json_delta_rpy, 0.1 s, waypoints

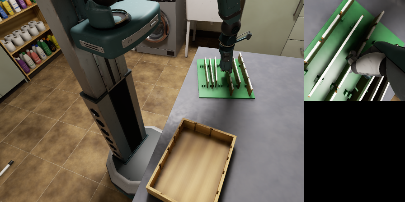R 368 386 43, -20 57 -80, 25 -76 -60, 0, tips 43 75 98, 22 54 126, 5 40 64. Base. Camera 557 -426 671, -45 51 -73, 82 56 -11

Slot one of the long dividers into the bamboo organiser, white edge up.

{"arm": {"position": {"x": 0.3, "y": 0.3, "z": 0.0}, "rotation": {"roll": 0.5, "pitch": -0.3, "yaw": 0.5}, "thumb": {"thumb_x": -6.3, "thumb_y": 3.1, "thumb_z": -1.7}, "index": {"index_x": 0.1, "index_y": -0.6, "index_z": -0.2}, "middle": {"middle_x": 0.0, "middle_y": 0.0, "middle_z": -0.1}}}
